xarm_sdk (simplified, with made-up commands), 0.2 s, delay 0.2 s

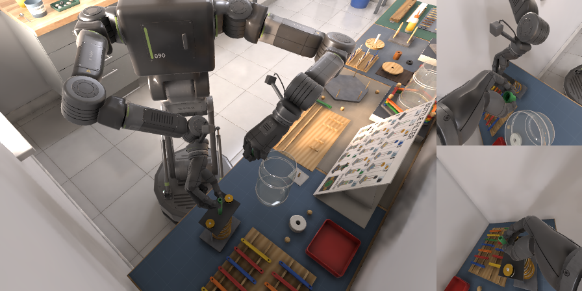R 539 108 209, 62 60 -50, 69 -72 0, 3, tips 16 37 124, 28 55 126, 7 55 125, -10 43 55, -22 42 50. L 424 232 267, 0 0 -100, -41 91 0, 13, tips 14 -31 124, 24 -58 125, 6 -60 126, -10 -43 57, -22 -42 51. Base. Camera 865 92 893, -61 4 -79, 9 100 -2
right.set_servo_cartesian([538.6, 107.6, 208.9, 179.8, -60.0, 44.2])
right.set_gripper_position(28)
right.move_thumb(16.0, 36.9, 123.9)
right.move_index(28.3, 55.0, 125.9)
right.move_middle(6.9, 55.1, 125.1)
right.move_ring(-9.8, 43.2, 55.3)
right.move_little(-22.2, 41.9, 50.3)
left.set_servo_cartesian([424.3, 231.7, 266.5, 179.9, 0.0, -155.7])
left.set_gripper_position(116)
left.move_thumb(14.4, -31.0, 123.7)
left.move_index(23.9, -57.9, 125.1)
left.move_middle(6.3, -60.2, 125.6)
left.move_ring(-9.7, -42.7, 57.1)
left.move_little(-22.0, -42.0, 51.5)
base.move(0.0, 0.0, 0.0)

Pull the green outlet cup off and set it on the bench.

right.set_servo_cartesian([538.7, 107.6, 209.0, 179.8, -60.0, 44.1])
right.set_gripper_position(0)
right.move_thumb(23.8, 77.8, 99.4)
right.move_index(18.1, 31.0, 113.4)
right.move_middle(4.3, 34.1, 111.7)
right.move_ring(-10.3, 43.1, 55.5)
right.move_little(-21.8, 42.6, 50.6)
left.set_servo_cartesian([393.6, 262.5, 256.9, 179.9, -0.1, -138.0])
left.set_gripper_position(0)
left.move_thumb(15.0, -35.9, 122.6)
left.move_index(22.4, -53.7, 123.6)
left.move_middle(6.1, -58.3, 124.3)
left.move_ring(-9.8, -42.8, 57.1)
left.move_little(-21.3, -41.6, 51.2)
base.move(-0.2, 0.0, 0.0)
